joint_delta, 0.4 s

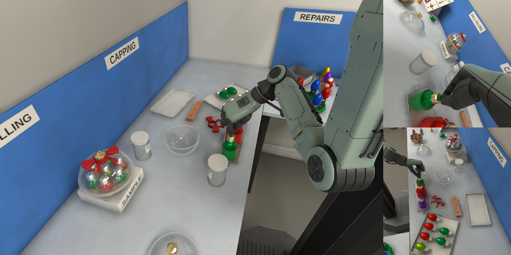R joints 71 -16 117 41 -93 -102, 299 -230 140, 16 -24 -96, 86 51 2, 0, tips 19 48 149, 22 64 151, 8 52 87, -13 49 77. Torso joints 817. Base. Camera 275 452 713, 20 -74 -64, -97 -25 -1

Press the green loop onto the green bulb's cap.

R500500500500500500505t500492500i498512501m500500502r500500502 B500500500
